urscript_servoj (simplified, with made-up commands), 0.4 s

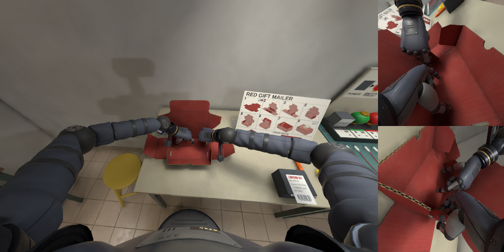R joints 58 40 -90 99 37 -37 -8, 539 -100 818, 45 -18 -87, 25 97 -7, 0, tips 15 37 105, 20 51 106, 6 45 60, -10 42 56, -22 42 51. L joints 66 26 -97 77 96 -37 -43, 523 22 796, 4 0 -100, -13 99 0, 49, tips 13 -3 124, 13 -91 125, 6 -43 74, -10 -40 66, -20 -39 59. Torso joints 735. Base. Head 0 50. Camera 117 0 1443, 65 0 -76, 0 -100 0
right: servoj([1.0058, 0.7040, -1.5682, 1.7310, 0.6413, -0.6415, -0.1427])
right: rq_move(255)
right: set_thumb([0.015, 0.037, 0.105])
right: set_index([0.020, 0.051, 0.106])
right: set_middle([0.006, 0.045, 0.060])
right: set_ring([-0.010, 0.042, 0.056])
right: set_little([-0.022, 0.042, 0.051])
left: servoj([1.1452, 0.4563, -1.6926, 1.3434, 1.6784, -0.6380, -0.7494])
left: rq_move(124)
left: set_thumb([0.013, -0.003, 0.124])
left: set_index([0.013, -0.091, 0.125])
left: set_middle([0.006, -0.043, 0.074])
left: set_ring([-0.010, -0.040, 0.066])
left: set_little([-0.020, -0.039, 0.059])
set_torso([0.735])
set_base([0.000, 0.000, 0.0000])
set_head([0.0016, 0.8742])

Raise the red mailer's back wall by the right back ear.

right: servoj([0.9974, 0.6872, -1.5865, 1.6826, 0.6604, -0.6172, -0.1622])
right: set_thumb([0.021, 0.056, 0.093])
right: set_index([0.023, 0.034, 0.094])
right: set_middle([0.007, 0.045, 0.063])
right: set_ring([-0.010, 0.043, 0.056])
right: set_little([-0.021, 0.041, 0.051])
left: servoj([1.1051, 0.4381, -1.6700, 1.2660, 1.7419, -0.6603, -0.8343])
left: rq_move(113)
left: set_thumb([0.018, 0.001, 0.125])
left: set_index([0.018, -0.094, 0.126])
left: set_little([-0.021, -0.039, 0.060])
set_torso([0.733])
set_base([0.000, 0.000, -0.0001])
set_head([0.0026, 0.8725])
